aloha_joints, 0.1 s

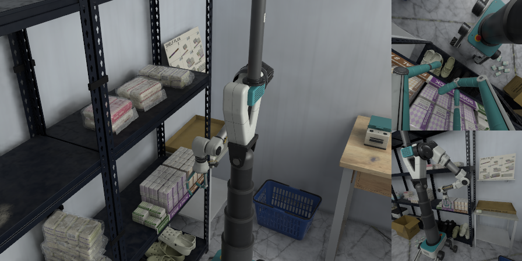R joints 27 43 -94 118 26 -76 -9, 260 -101 744, 0 0 -100, -9 100 0, 78, tips 0 -49 199, -31 -18 157, -45 26 199. Torso joints 531. Base. Camera -550 1488 2117, 41 -77 -49, -88 -47 0
[0.478, 0.747, -1.638, 2.068, 0.448, -1.319, -0.155, 0.45, 0.000, -0.049, 0.199, -0.031, -0.018, 0.157, -0.045, 0.026, 0.199, 0.531, 0.000, 0.000, 0.000]

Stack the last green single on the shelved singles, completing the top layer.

[0.477, 0.757, -1.636, 2.069, 0.449, -1.308, -0.160, 0.45, 0.000, -0.049, 0.199, -0.031, -0.017, 0.157, -0.044, 0.026, 0.199, 0.531, 0.001, -0.045, 0.002]
